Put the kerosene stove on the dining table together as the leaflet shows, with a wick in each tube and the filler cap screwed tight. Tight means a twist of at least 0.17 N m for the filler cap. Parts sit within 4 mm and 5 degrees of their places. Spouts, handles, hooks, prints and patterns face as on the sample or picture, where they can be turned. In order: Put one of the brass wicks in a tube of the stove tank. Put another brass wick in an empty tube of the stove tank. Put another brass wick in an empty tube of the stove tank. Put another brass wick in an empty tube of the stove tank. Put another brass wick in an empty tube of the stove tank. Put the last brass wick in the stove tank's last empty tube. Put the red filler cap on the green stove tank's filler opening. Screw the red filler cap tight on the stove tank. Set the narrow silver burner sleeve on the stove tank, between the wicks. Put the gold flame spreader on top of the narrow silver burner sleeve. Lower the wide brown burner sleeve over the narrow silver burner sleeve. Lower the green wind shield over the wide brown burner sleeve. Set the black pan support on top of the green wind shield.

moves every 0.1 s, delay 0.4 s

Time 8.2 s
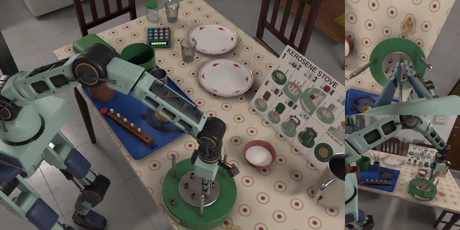C550 R521765401500600500463500407011e446659429

R501523501
R500528501
R499529501
hold
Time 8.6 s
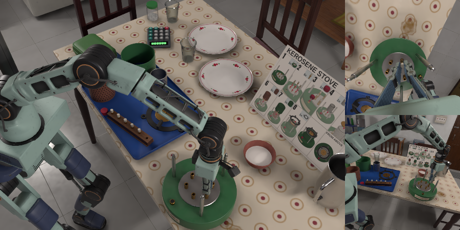C550 R522765401500600499463500407011e446660429

R497529502
hold
R496528502
R496520502
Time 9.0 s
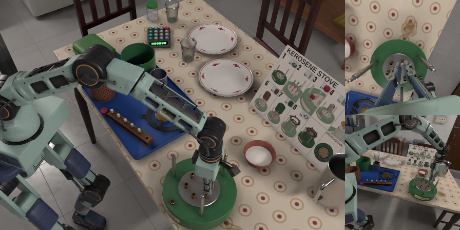C550 R523765401502600499463500407011e447661429

R496512502
R495503502
R496496502
R498491500
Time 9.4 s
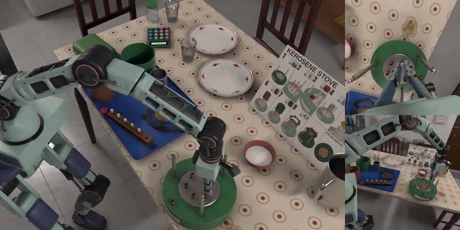C550 R523766401502600499463500407011e447661429

hold
hold
hold
hold
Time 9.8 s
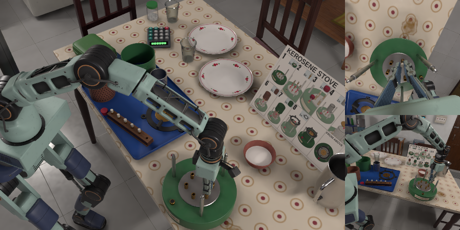C550 R522765401500600500463500407011e446660429

R500501500499500497500
R500502501498500495500
R499501501498500494500
R499500501498500495500
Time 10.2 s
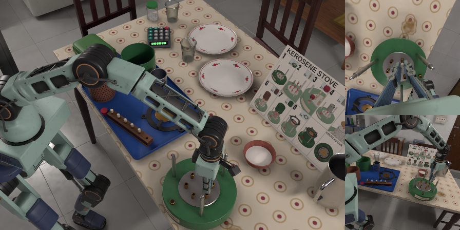C550 R522764401500600500463500407011e446659429

R499500501
hold
hold
hold
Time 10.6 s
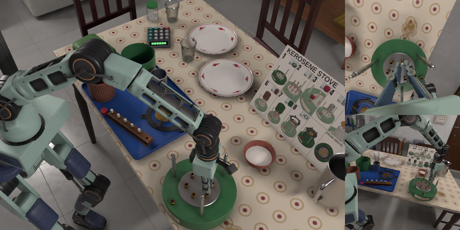C550 R522765402506600498463500407011e444655430

R500505500
R500509500
R500507500
hold
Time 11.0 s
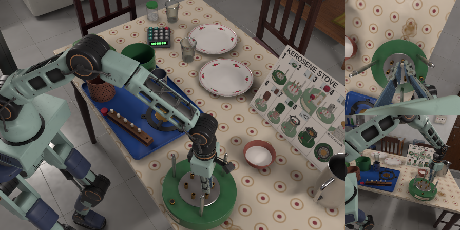C550 R522764402508600497463500407011e443654431

hold
R500507500
R500512500
R500515500e504507503
R500515500500500500500
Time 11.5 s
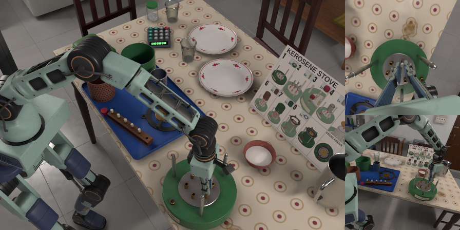C550 R522767402508600497463500407011e443655431

R500511500
hold
hold
R500507500
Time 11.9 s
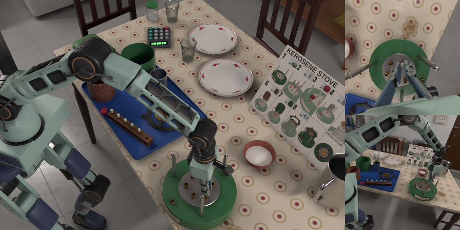C550 R521770402508600497463500407011e445657431

R500509500
hold
hold
R501501500
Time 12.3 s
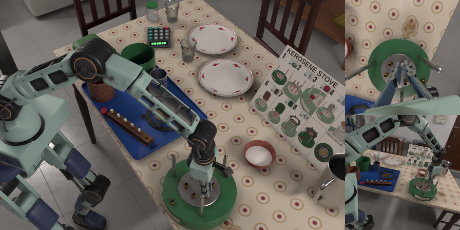C550 R521771402508600497463500407011e445657431

hold
hold
hold
R500500500
hold
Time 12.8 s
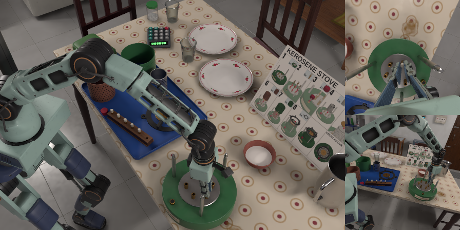C550 R521771402508600497463500407011e445657431

hold
hold
R500500500500500500511
hold
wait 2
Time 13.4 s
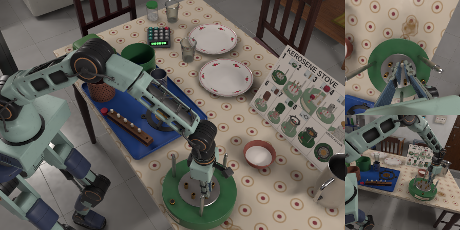C550 R521771402508600497463500407011e445657431

R500499500
R500492500
R500482500
R498467502500499500500
R495456506500497501500
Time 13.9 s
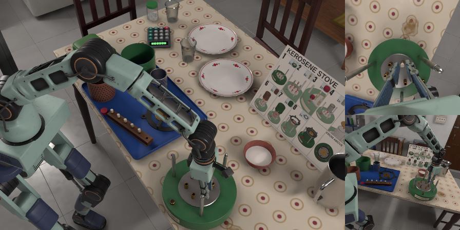C550 R521771402508600497463500407022e445657431

R488454514500496501500
R481460523500496502500
R475470532500496502500
R470479537500496502506
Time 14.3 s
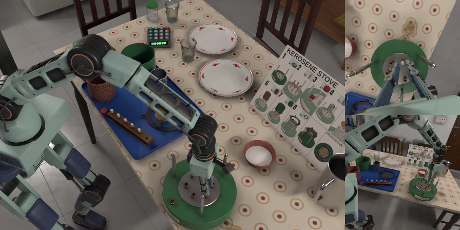C550 R521761402508600497464500407022e440650433

R468488539501496502500
R467494540501496502500
R468499541500496502500
R467503542500497502500
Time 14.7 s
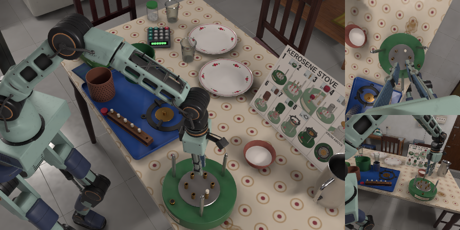C550 R514746411507600497469499405022e432640438

R467506541501497502500
R467509541501497501500
R467512540501497501500
R468514539500497502500
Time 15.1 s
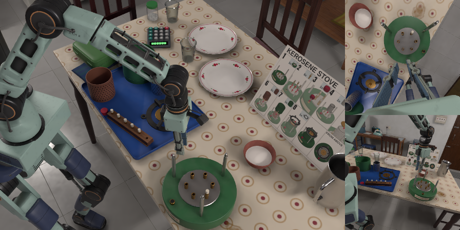C550 R499742428506600498475499403028e420630445

R469517539500497502500
R470520539501496502500
R470523537501496501500
R471526535501497501500
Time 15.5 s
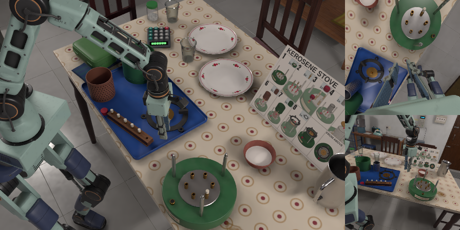C550 R485746446505600498479499402028e411624450

R473530534501496502500
R477533530501496502500
R481538525501496501500
R485540518501496501500
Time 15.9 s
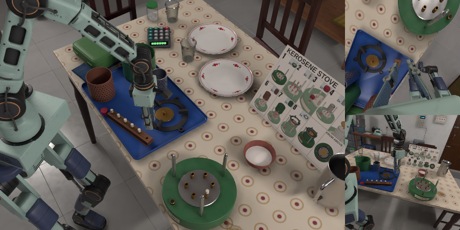C550 R470756464503600499485499401028e407623457

R492533510501497501500
R497523503
R499511500500499500500
hold
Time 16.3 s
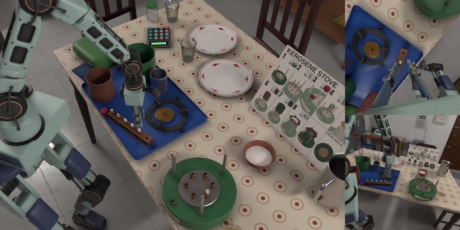C550 R461769475501600499490499400028e412627462

hold
hold
R500502500
R500509500
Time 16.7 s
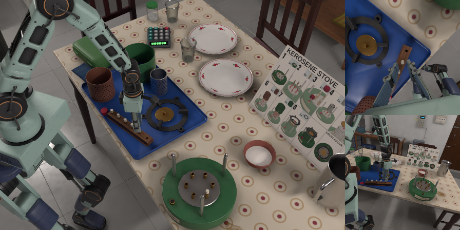C550 R459780478500600500493500400028e419632465

R501517500
R501518499
R500514499
R500507500
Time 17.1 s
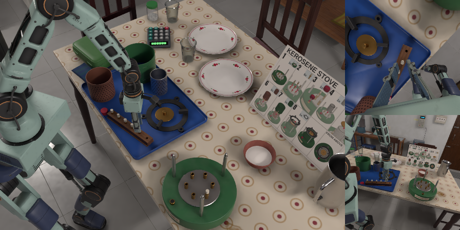C550 R458780478500600500494500400028e419632465

hold
hold
R500500500500500500479
hold
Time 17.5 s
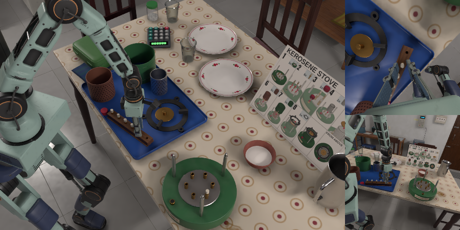C550 R459787478500600500494500400028e424637467

hold
hold
hold
hold
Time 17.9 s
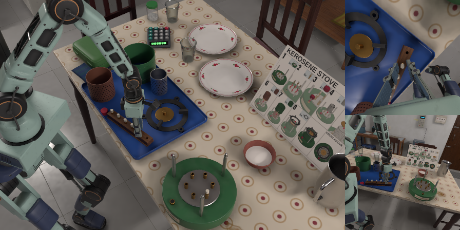C550 R459787478500600500494500400020e424637467

R500498500
R500488500
R500476499e482485497
R502464497e475480493
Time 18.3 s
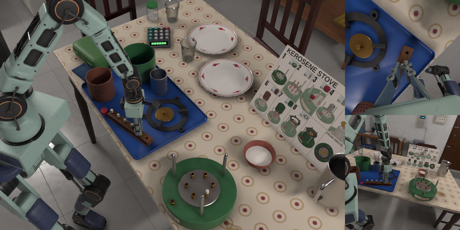C550 R459787478500600500494500400011e424637467

R507457493e472478487
R517457483e479482482
R526463473e490490481
R534471467e501496482
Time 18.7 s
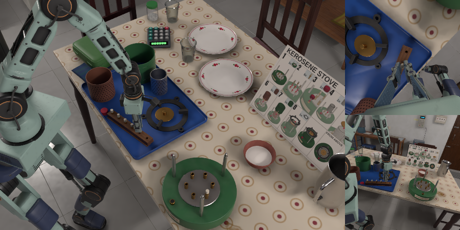C550 R459780477500600500494500400011e420634466

R537479463e509502484
R539485461e515506486
R540489461e518510487
R540492461
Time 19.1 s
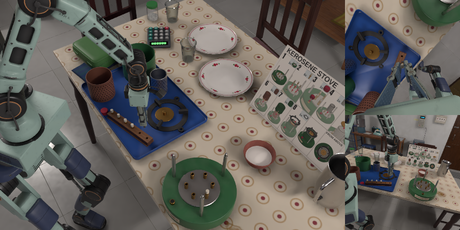C550 R469761467500600500494500400011e412626457

R540494461
R541497460
R541499460
R540501460
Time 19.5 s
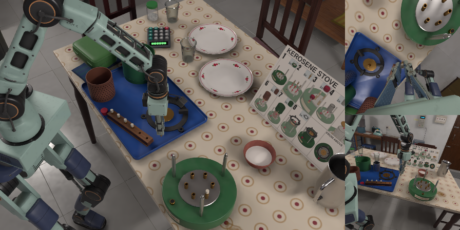C550 R485756453499600500494500400011e417628452

R540502460
R540505461
R540508461
R537512464
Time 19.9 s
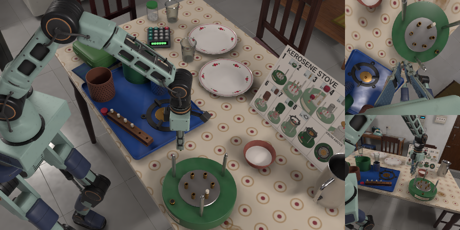C550 R502755435499600500494500400011e428636446

R532515470
R521517481
R509518492
R502510499
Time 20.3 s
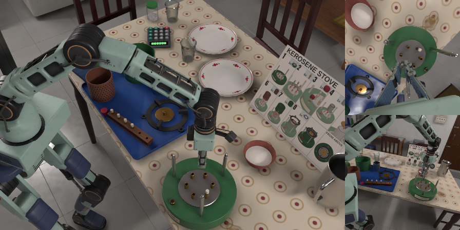C550 R521758417499600501493500400011e443654434

hold
hold
R500500500
R500501500
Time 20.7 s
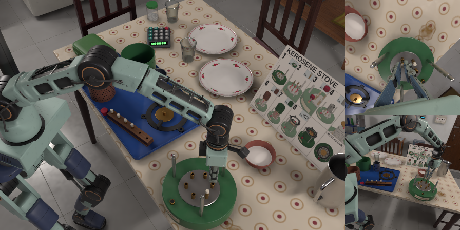C550 R527765411499600500493500400011e448662431

R500504500
R500508500
R500511499
R500513499
R500514500
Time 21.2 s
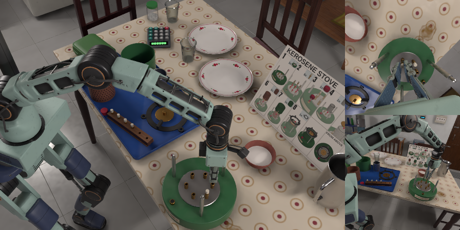C550 R527765412500600500493500400011e448663431

R500515500
R500512500
hold
hold
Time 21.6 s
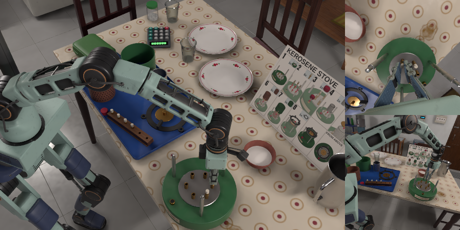C550 R527769411500600500493500400011e449664431

hold
R500500500
hold
hold
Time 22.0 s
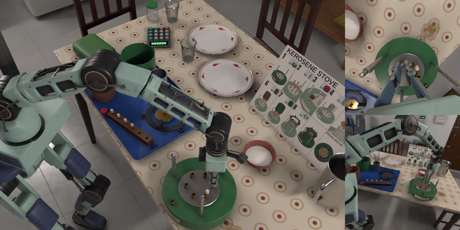C550 R527772411500600500493500400011e449666431

hold
R500500500500500500511
hold
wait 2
R500497500
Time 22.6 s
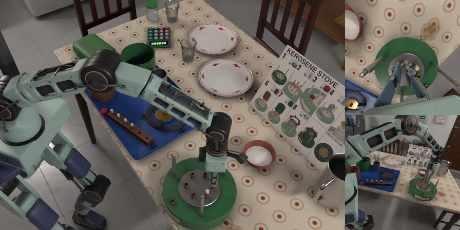C550 R527772411500600500493500400011e449666431

R500487500
R499478501
R497474503
R491477509
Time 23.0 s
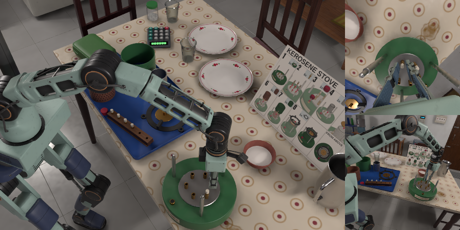C550 R527772411500600500493500400023e449666431

R479483520
R468490531
R463495537
R462499537500500501506
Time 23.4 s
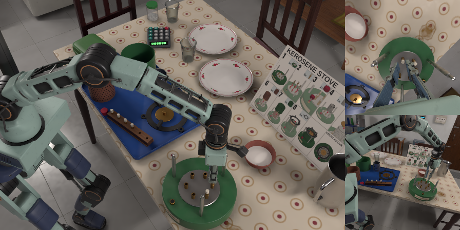C550 R526763412500600500493500400023e447661431

R461501537
R461502538
R461504539
R460505539
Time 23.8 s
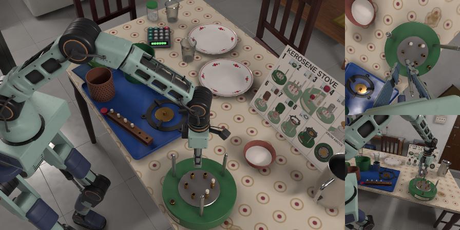C550 R510759428501600500494500400023e435644440

R461506538
R461506538
R461508539
R462509538
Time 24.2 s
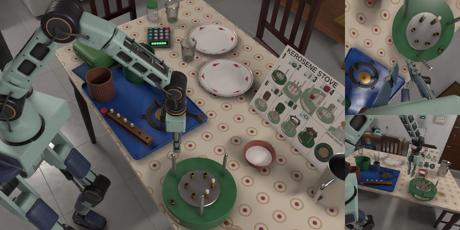C550 R493760444500600500494500400029e425634448

R461510538
R461511538
R462513537
R463517536
